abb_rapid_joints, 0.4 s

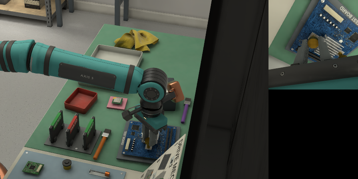R joints -9 20 78 0 81 -46, 854 123 64, 0 0 -100, -82 57 0, 23. Camera 1079 -896 1056, -21 77 -60, 96 29 3
MoveAbsJ [-8.8,20.4,78.0,-0.1,81.4,-46.1], vmax, fine, tool0;
g_MoveTo 23.4;

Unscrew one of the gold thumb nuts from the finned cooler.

MoveAbsJ [-8.8,20.4,78.0,-0.1,81.3,-70.9], vmax, fine, tool0;
g_MoveTo 0.2;
